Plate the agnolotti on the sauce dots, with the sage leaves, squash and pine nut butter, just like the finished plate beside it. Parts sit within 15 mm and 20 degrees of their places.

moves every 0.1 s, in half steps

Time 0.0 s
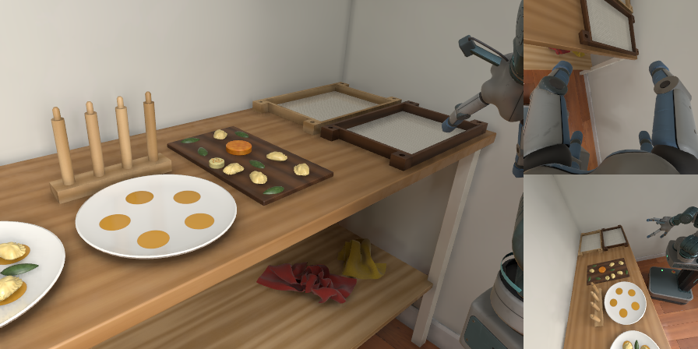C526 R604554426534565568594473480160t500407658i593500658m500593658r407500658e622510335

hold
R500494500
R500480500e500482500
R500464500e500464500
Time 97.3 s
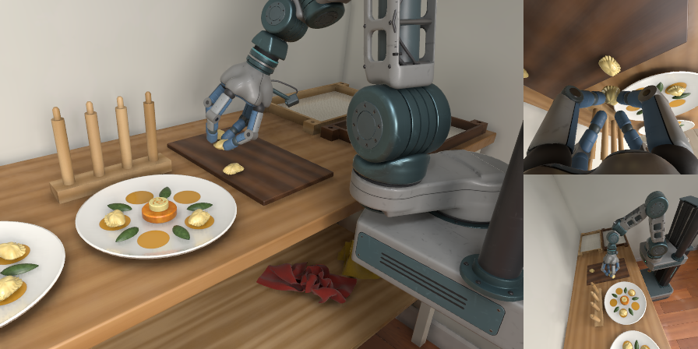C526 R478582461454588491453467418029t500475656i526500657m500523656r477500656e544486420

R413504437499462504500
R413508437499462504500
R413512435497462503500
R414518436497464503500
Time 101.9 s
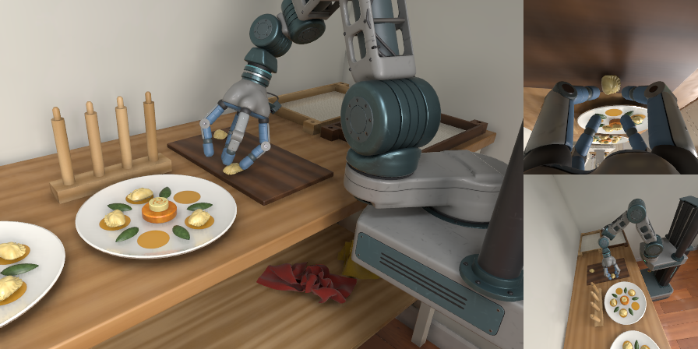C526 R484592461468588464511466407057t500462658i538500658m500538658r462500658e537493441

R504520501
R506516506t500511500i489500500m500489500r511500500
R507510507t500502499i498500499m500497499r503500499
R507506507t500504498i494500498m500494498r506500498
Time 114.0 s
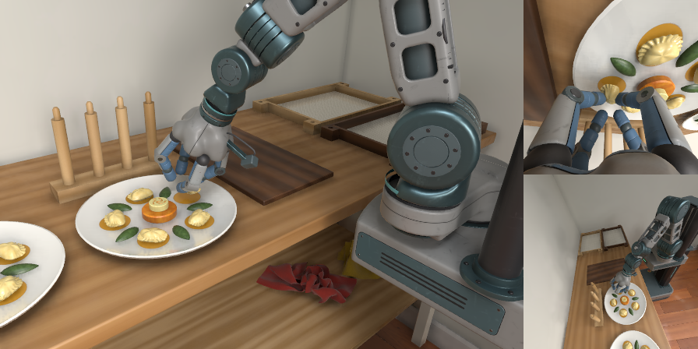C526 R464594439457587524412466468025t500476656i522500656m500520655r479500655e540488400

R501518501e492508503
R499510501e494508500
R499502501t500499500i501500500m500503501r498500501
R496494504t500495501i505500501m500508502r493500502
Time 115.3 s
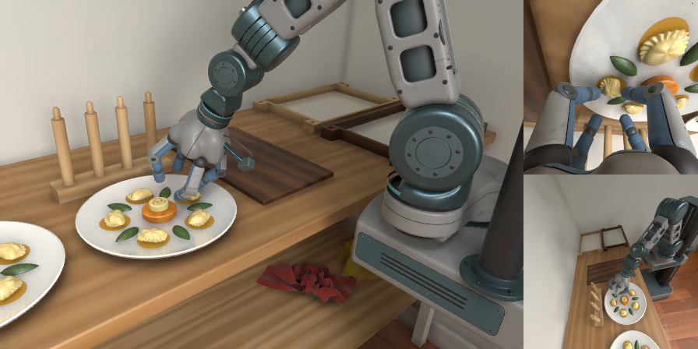C526 R463595439457587524412466468053t500464658i537500658m500536658r464500658e538489401

R501464501
R503452503
R507438510t500488500i511500500m500512500r488500500
R515424518t500477500i523500500m500523500r477500500
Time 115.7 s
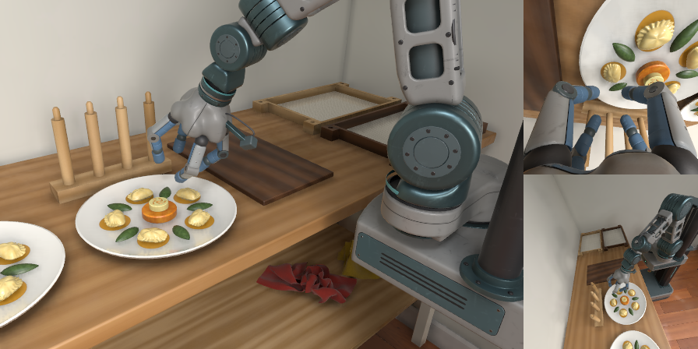C526 R464584441457587524412465468064t500458658i541500658m500541658r459500658e544487398

R527418533499500499500
R541420547499502499500
R552428561
R561438567499502499500
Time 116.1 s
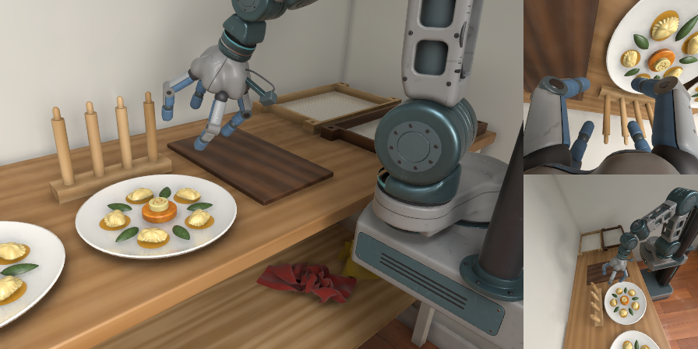C526 R473567451458587524411466469098t500441658i559500658m500558658r442500658e554485396

R565452574499504499500
R569462578r499500500
R568472577499504499500
R565480574
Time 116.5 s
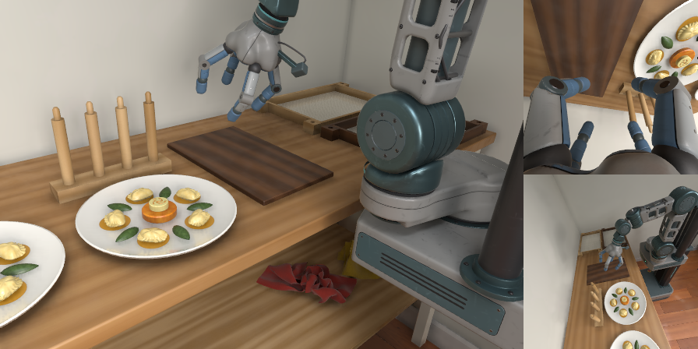C526 R487560466459588524410466472099t500441658i559500658m500559658r441500658e557485395

R556486565500504497500
R548492554
R535496538500502500500
R523498526
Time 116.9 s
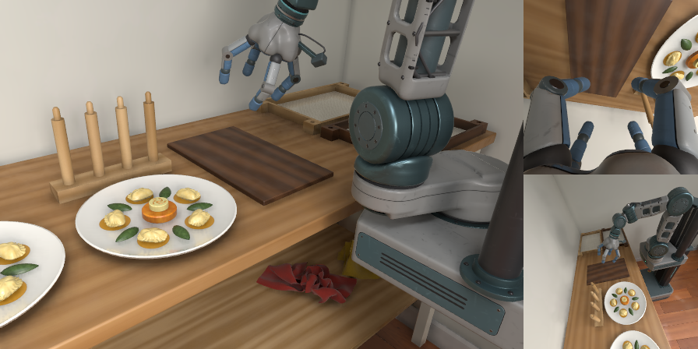C526 R496558477460588525410466473099t500441658i559500658m500559658r441500658e554485398

R513498513
R506500506
R501500501
hold
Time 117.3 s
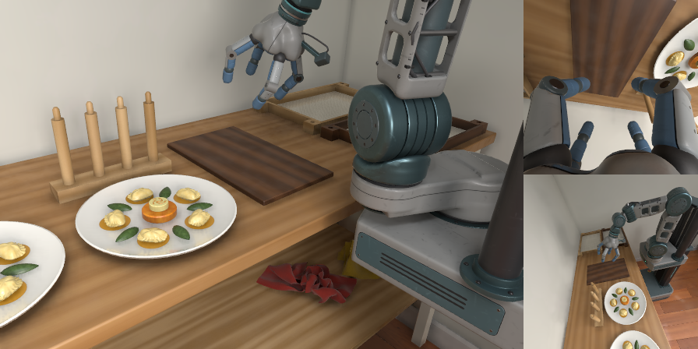C526 R498558478460588525410467474099t500441658i559500658m500559658r441500658e554485399

hold
hold
hold
hold
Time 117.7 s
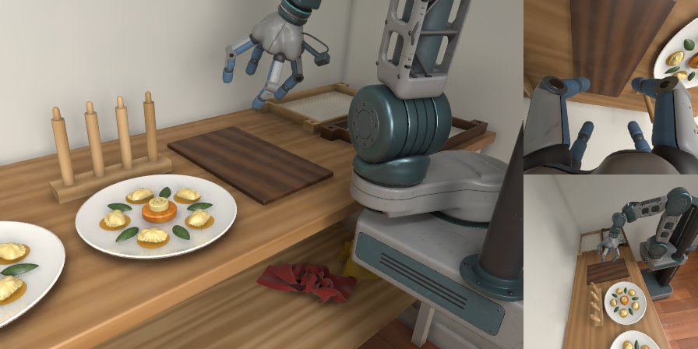C526 R498558478460588525410467474099t500441658i559500658m500559658r441500658e554485399

hold
hold
hold
hold
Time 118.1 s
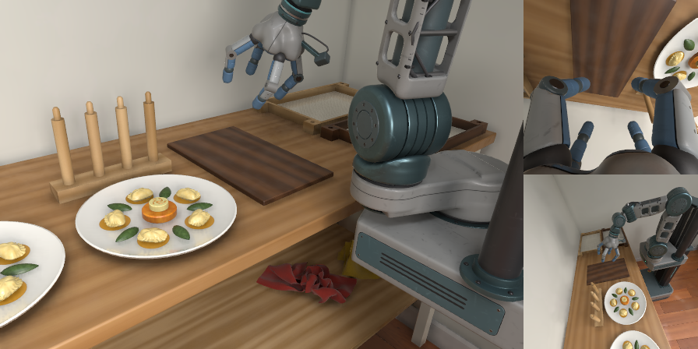C526 R498558478460588525410467474099t500441658i559500658m500559658r441500658e554485399

done
